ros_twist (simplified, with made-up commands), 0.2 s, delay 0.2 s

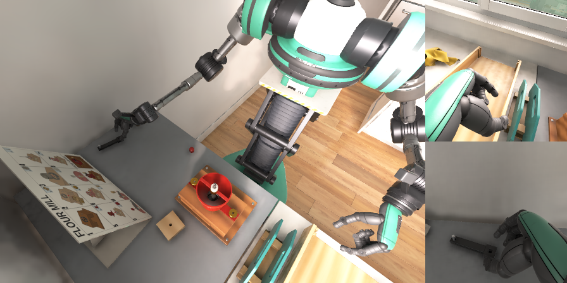R 518 -525 40, 52 -16 -84, -30 -95 -1, 25, tips 15 19 124, 15 74 126, 7 43 74, -10 40 66, -22 39 60. L 441 314 221, 40 -58 -70, -82 -57 0, 24, tips 15 -20 124, 15 -74 125, 6 -43 74, -10 -40 66, -22 -39 60. Base. Camera 733 87 775, -48 -30 -82, -59 81 5

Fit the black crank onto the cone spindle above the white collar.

right_twist: {linear: {x: 0.011, y: -0.003, z: -0.037}, angular: {x: -0.03, y: 0.03, z: -0.05}}
right_gripper: {position: 0.025}
right_thumb: {thumb_x: 0.000, thumb_y: 0.000, thumb_z: 0.000}
right_index: {index_x: 0.000, index_y: 0.000, index_z: 0.000}
right_middle: {middle_x: 0.000, middle_y: 0.000, middle_z: 0.000}
right_ring: {ring_x: 0.000, ring_y: 0.000, ring_z: 0.000}
right_little: {little_x: 0.000, little_y: 0.000, little_z: 0.000}
left_twist: {linear: {x: 0.000, y: 0.000, z: 0.000}, angular: {x: 0.00, y: 0.00, z: 0.00}}
left_gripper: {position: 0.024}
left_thumb: {thumb_x: 0.000, thumb_y: 0.000, thumb_z: 0.000}
left_index: {index_x: 0.000, index_y: 0.000, index_z: 0.000}
left_middle: {middle_x: 0.000, middle_y: 0.000, middle_z: 0.000}
left_ring: {ring_x: 0.000, ring_y: 0.000, ring_z: 0.000}
left_little: {little_x: 0.000, little_y: 0.000, little_z: 0.000}
cmd_vel: {linear: {x: 0.000, y: 0.000}, angular: {z: 0.00}}
